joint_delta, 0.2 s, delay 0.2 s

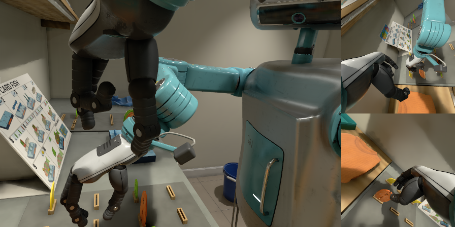R joints 105 -12 -93 83 53 -80 83, 494 176 132, 6 1 -100, 96 28 6, 22, tips 15 28 124, 23 66 125, 7 65 125. L joints -28 110 69 115 113 -71 6, 451 267 316, 0 0 -100, -77 64 0, 44, tips 15 -6 121, 15 -87 122, 6 -44 74. Torso joints 224. Base. Camera 406 472 399, -6 -96 -28, -99 3 9

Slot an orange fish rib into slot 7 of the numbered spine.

R472495499492470499502501t500500500i500500500m500500500 L500499500500500500500501t500500500i500500500m500500499 B500500500
